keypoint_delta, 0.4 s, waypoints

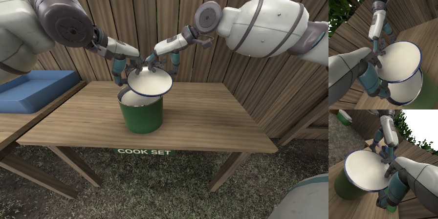R -14 192 504, -20 95 23, -98 -21 -1, 31, tips 24 22 136, 24 94 137, 9 54 93. L -137 187 435, -9 95 30, -55 20 -81, 31, tips 24 -23 135, 24 -94 137, 9 -54 93. Base. Head -28 39. Camera 439, 0 63 77, 100 0 0

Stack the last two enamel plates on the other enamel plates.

R454502502491497504500497504t503504499i500501501m500500500 L456501503500499508495500500t502497499i500500500m500500500 B500500500 E500500
